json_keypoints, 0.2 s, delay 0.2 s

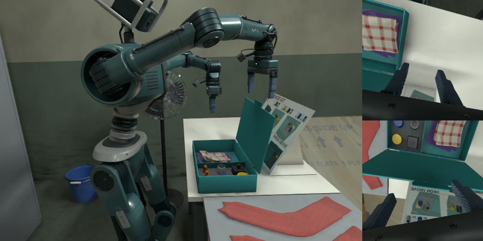R 521 31 1151, 0 3 -100, -55 84 2, 102. L 329 267 1025, 0 -1 -100, -19 98 -1, 50. Base. Camera 389 -893 1309, -18 94 -28, 98 18 -3
{"right": {"points": [520.5, 27.8, 1271.3, 554.5, -19.7, 1150.1, 487.5, 82.1, 1152.7]}, "left": {"points": [328.7, 268.5, 1145.4, 322.1, 301.3, 1025.0, 335.3, 232.7, 1025.8]}, "base": [0.0, 0.0, 0.000]}

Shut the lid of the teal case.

{"right": {"points": [512.4, 46.3, 1276.4, 531.2, -10.7, 1155.9, 498.2, 106.7, 1157.0]}, "left": {"points": [329.6, 266.9, 1145.7, 323.1, 300.7, 1025.6, 336.3, 232.1, 1025.9]}, "base": [0.0, -0.2, 0.000]}
